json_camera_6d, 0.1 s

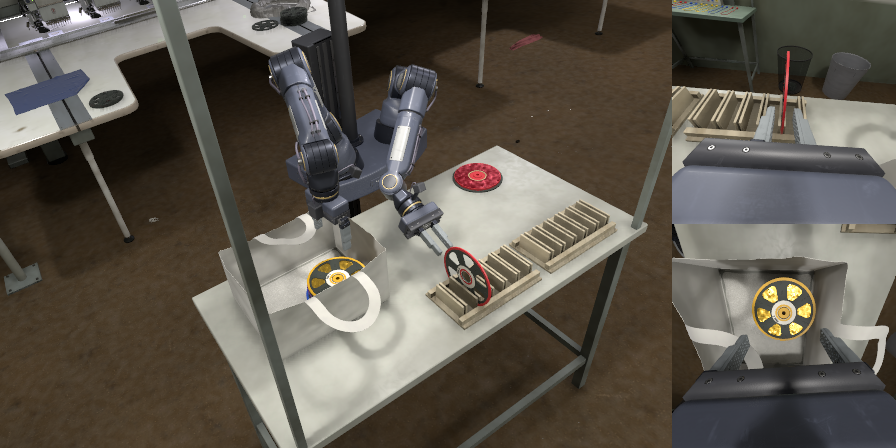R -10 24 1305, 12 76 63, 62 44 -65, 103. L 278 61 1373, 54 74 -40, -84 42 -35, 26. Base. Camera 1051, -11 -76 -63
{"right": {"position": [-0.010, 0.024, 1.305], "rotation": [0.775, -0.470, 0.421, 0.620, 0.442, -0.648], "gripper": 0.103}, "left": {"position": [0.278, 0.061, 1.373], "rotation": [0.093, -0.525, -0.846, -0.836, 0.421, -0.353], "gripper": 0.026}, "base": [0.000, 0.000, 0.000]}

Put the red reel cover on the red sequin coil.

{"right": {"position": [-0.010, 0.024, 1.305], "rotation": [0.775, -0.470, 0.423, 0.621, 0.441, -0.648], "gripper": 0.103}, "left": {"position": [0.284, 0.070, 1.369], "rotation": [0.092, -0.525, -0.846, -0.837, 0.419, -0.352], "gripper": 0.000}, "base": [0.000, 0.000, 0.000]}
